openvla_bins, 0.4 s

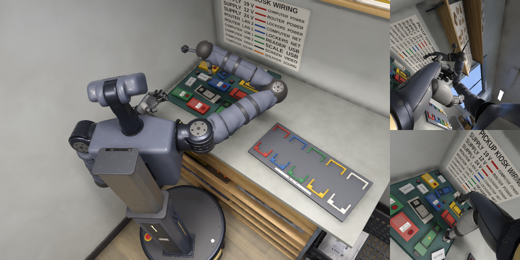R 93 -283 1308, 14 58 80, 38 -78 49, 96, tips 15 -9 124, 24 100 126, 6 103 125, -10 40 67, -22 39 60. L -155 -116 1196, 65 20 -73, -43 89 -14, 52, tips 15 -14 124, 21 -80 125, 4 -80 125, -12 -81 122, -27 -83 109. Base. Camera 1154, -15 -58 -80

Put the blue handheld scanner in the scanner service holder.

176 113 184 118 93 79 192 128 133 128 128 126 128 128 123 128 128 128 128 128 128 128 128 128 128 128 128 128 138 128 128 128 128 128 128 128 128 128 128 128 128 128 128 128 128 128 128
